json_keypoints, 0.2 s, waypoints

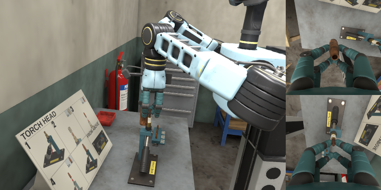R 393 9 237, 0 -1 -100, 100 1 0, 4, tips 18 -10 130, 19 10 130, -19 5 128, -19 -5 128. L 401 236 326, 1 0 -100, 0 -100 0, 16, tips 19 17 130, 19 -15 130, -19 -5 130, -19 5 130. Base. Camera 435 858 602, -1 -94 -34, -100 -1 7
{"right": {"points": [392.9, 9.4, 356.6, 381.1, 8.6, 236.6, 404.7, 8.9, 236.6], "thumb": [18.1, -9.5, 130.1], "index": [18.6, 10.3, 130.3], "middle": [-18.6, 5.2, 128.2], "ring": [-18.6, -5.1, 128.2]}, "left": {"points": [400.0, 236.3, 445.7, 400.7, 218.5, 325.6, 400.8, 254.4, 325.7], "thumb": [18.6, 17.2, 129.9], "index": [18.6, -14.9, 129.7], "middle": [-18.6, -4.5, 130.3], "ring": [-18.6, 4.5, 130.3]}, "base": [0.0, 0.0, 0.000]}

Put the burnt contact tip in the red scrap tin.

{"right": {"points": [405.0, 12.6, 357.1, 397.5, 5.8, 237.1, 413.0, 18.3, 237.1], "thumb": [19.1, 8.5, 120.1], "index": [18.6, -16.6, 114.3], "middle": [-18.6, -15.8, 115.2], "ring": [-18.6, 15.9, 114.2]}, "left": {"points": [399.8, 236.4, 445.8, 400.5, 226.0, 325.8, 400.5, 247.0, 325.8], "thumb": [17.8, -10.8, 115.9], "index": [21.6, 27.1, 97.6], "middle": [-18.6, 35.4, 93.8], "ring": [-18.6, -35.5, 93.8]}, "base": [0.2, 0.1, 0.000]}
